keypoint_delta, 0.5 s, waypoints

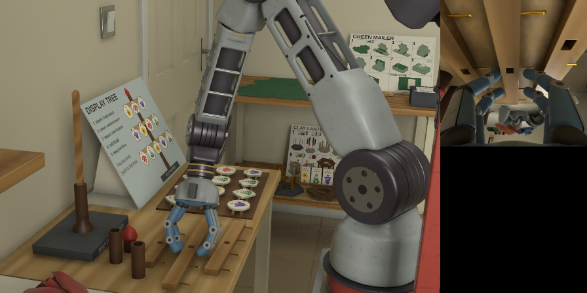R -51 587 1141, -11 90 -42, 97 1 -24, 36, tips 18 -28 147, 18 24 147, -18 26 146, -18 -26 146. Base. Camera 614, 1 30 95, 100 -2 0

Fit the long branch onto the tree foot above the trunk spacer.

R502504500507500498494500501t500500500i500495500m500494500r500505500
